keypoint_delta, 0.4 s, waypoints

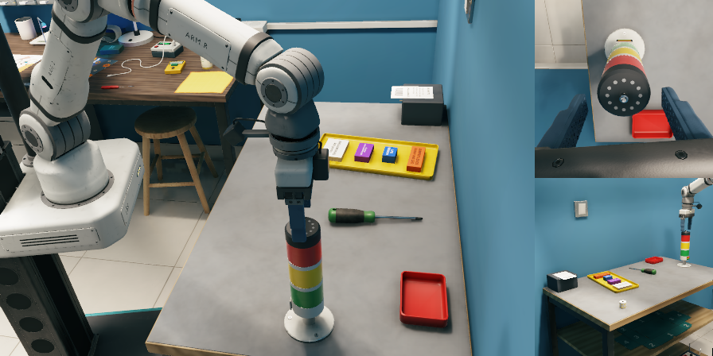R 6 501 617, 1 100 -1, 14 1 99, 72. Camera 748, -5 57 82, 100 9 0

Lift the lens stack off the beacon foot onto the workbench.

R483502512519492483544500477
